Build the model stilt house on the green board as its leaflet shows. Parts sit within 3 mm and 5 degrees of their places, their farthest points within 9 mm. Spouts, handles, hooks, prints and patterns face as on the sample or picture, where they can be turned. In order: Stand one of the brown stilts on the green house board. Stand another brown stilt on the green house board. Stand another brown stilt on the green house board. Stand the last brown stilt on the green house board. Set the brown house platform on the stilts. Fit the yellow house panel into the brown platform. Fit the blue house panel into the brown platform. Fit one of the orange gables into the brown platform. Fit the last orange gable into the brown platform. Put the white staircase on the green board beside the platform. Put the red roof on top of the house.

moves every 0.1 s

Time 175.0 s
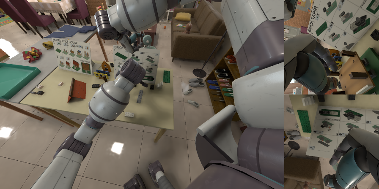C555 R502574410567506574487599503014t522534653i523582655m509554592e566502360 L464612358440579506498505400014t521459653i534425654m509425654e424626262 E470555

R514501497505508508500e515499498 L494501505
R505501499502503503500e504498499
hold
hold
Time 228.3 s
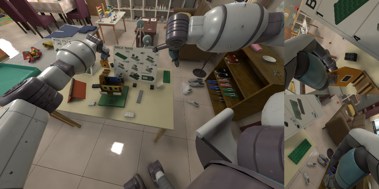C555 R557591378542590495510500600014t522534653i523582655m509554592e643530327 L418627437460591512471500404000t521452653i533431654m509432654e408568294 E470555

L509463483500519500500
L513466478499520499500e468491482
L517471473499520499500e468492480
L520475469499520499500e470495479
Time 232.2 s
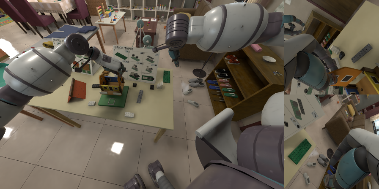C555 R557591378542590495510500600014t522534653i523582655m509554592e643530328 L465605367507591542401502513000t521452653i534431654m509432654e373575261 E470555

L500503500
L500502500
hold
hold
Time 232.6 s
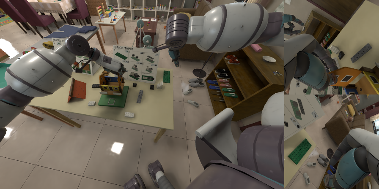C555 R557591378542590495510500600014t522534653i523582655m509554592e643530328 L465606367507591542401502513000t521452653i534431654m509432654e373575261 E470555

hold
L500503500
L500508500
L500513500
L500515500
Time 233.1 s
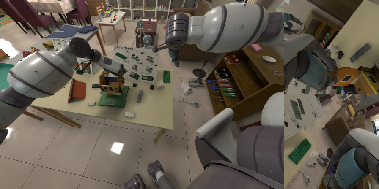C555 R557591378542590495510500600014t522534653i523582655m509554592e643530328 L465609367507591542401502513000t521452653i534431654m509432654e373577261 E470555

L500516500
L500516500
L500515500
L500514499
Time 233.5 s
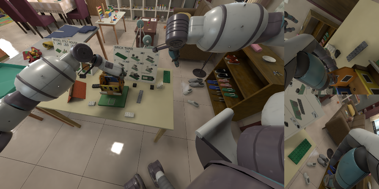C555 R557591378542590495510500600014t522534653i523582655m509554592e643530328 L465614367507591542401502513000t521452653i534431654m509432654e374580260 E470555

L500510499
L500507500e499500499
hold
hold
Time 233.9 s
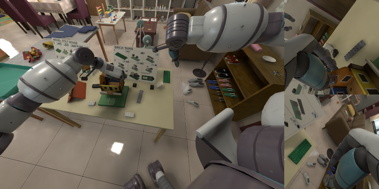C555 R557591378542590495510500600014t522534653i523582655m509554592e643530328 L465618367507591542401502513000t521452653i534431654m509432654e374581259 E470555

hold
Lt500489496i499506498m500506498
L499499500t500496499i500502499m500502499
Lt500501500i500499500m500499500
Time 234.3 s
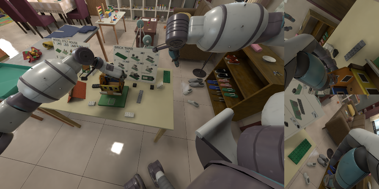C555 R557591378542590495510500600014t522534653i523582655m509554592e643530328 L465618367507591542401502513001t521453653i534431654m509432655e374581259 E470555

hold
Lt500501500i500499500m500499500
Li500499500m500499500
Lt500503500i500497500m500497500
Lt500506500i500495500m500495500
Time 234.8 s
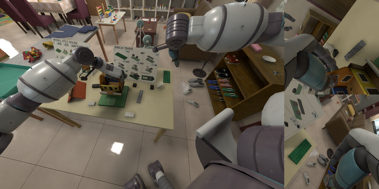C555 R557591378542590495510500600014t522534653i523582655m509554592e643530328 L465618367507591542401502513007t521455653i534428654m509429655e374581259 E470555

Lt500505500
Li500498500
Ri500501500
Rt499493502i500510502m499500509
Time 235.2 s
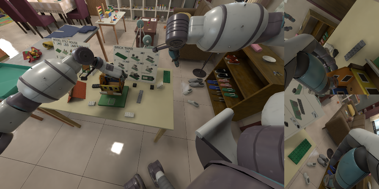C555 R557591378542590495510500600014t522534653i523583655m509554593e643530328 L465618367507591542401502513014t521459653i534425654m509425655e374581259 E470555

Rt499477503i501525503m498509532
Rt500463501i505534501m498540554
Rt501462497i510534497m500566550
Rt501474496i508523496m502559527
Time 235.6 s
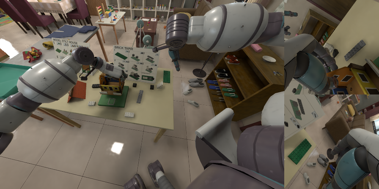C555 R557591378542590495510500600099t521494654i530623656m507604653e643530328 L465618367507591542401502513014t521459653i534425654m509425655e374581259 E470555

Ri506512497m502538506
Ri502504499m501517500
hold
R499501500t499502501i500497501m501496500 L500498500
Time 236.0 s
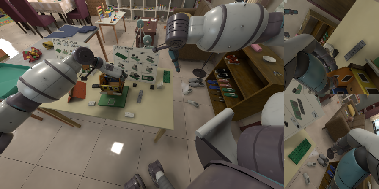C555 R557591378542590495510500600119t522486652i534630654m509630655e643530328 L465618367507591542401502513014t521459653i534425654m509425655e374581259 E470555

R497505501t500506502i500493501m501490500 L500494500
R494511503t500509501i500490500m500489499e494496507 L500488500
R490520505500500499500t500511501i500490500m500490500 L500481500
R485529507t500510500i500491500m500491500 L497476499500499500500
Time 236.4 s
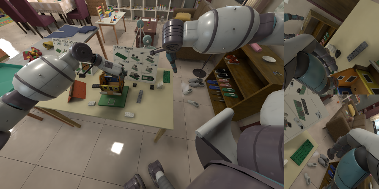C555 R553597379543590495510500599098t522498654i533617655m509616655e640530331 L465612367507591542401502513014t521459653i534425654m509425655e373579260 E470555

R481540509500500498500t500510499i500490500m500490500 L489476497500498500500
R479547510t500510500i500489500m500489500e471503526 L477481494501496500500t500502500i500498500m500498500
R479550509500500499500t500510500i500489500m500489500e468504526 L462491490501495500500t500505500i500495500m500495500
R481551507500499499500t500510500i500490500m500489500 L451501486501494500500m500495500e477497465
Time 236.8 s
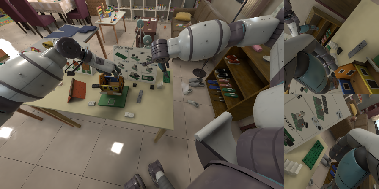C555 R546616383546589495510500599072t522510654i533604655m509602655e628530341 L453606364504590543400501507020t521462653i534422654m509422655e368575254 E470555

R484551506501499499500t500510500i500490500m500489500 L446506485501494500500e477498460
R488550505501500499500t500510500i500495500m500495500 L446509485501494500500e479500460
R493545504500500499500t500508500i500495500m500496500 L447512487501494500500e482501462
R496536502t500502500i500496500 L446513490501494500500
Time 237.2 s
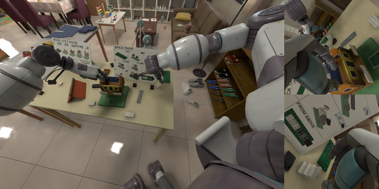C555 R542636385548588495510500599053t522521653i533595655m509594655e617536349 L431610358501589545400501498024t521464653i534420654m509420655e360575238 E470555

R498523501t500498500i500499500m500499500 L445511494501494501500
R500514499t500503499i500497499m500497499 L445512497501494501500
Rt500502500i500499500m500499500 L446512501501494501500
R500502500t500503500i500498500m500498500 L446512505502494500500e495498485
